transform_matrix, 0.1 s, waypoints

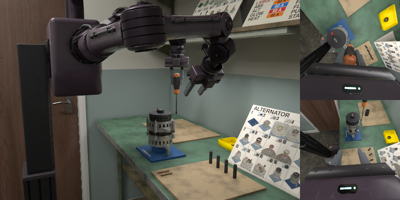R 428 -278 365, 1 71 -71, 100 -1 0, 50. L 528 20 369, 1 0 -100, 80 -60 0, 32. Base. Camera -93 -1051 494, 40 90 -17, 91 -41 0
right matrix: 0.006 1.000 0.006 0.428 0.706 -0.008 0.708 -0.278 0.708 0.000 -0.706 0.365; gripper: 0.050
left matrix: 0.602 0.798 0.007 0.528 0.798 -0.602 0.003 0.020 0.007 0.004 -1.000 0.369; gripper: 0.032
base: 0.000 0.000 0.000

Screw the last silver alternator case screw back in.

right matrix: 0.005 1.000 0.005 0.427 0.710 -0.007 0.704 -0.276 0.704 0.000 -0.710 0.366
left matrix: -0.013 1.000 0.005 0.471 1.000 0.013 -0.003 -0.012 -0.003 0.005 -1.000 0.369; gripper: 0.023
base: 0.000 0.001 0.000
